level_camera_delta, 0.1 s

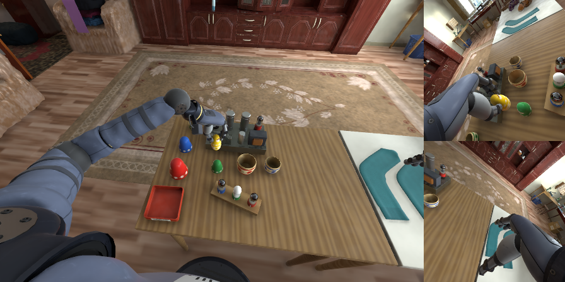R 508 389 199, 0 100 0, 29 0 96, 96, tips 15 -12 123, 21 106 124, 4 106 125, -13 107 122, -28 104 102. L 15 496 431, 5 100 2, -92 5 -40, 20, tips 15 -29 124, 24 -63 125, 6 -65 125, -10 -43 56, -22 -41 51. Base. Head 17 50. Camera 683, 0 77 64, 100 0 0

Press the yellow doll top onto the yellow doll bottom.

R500500500 L476498549500485501485t501489497i499506498m500504498r500501500l501501501 B500500500
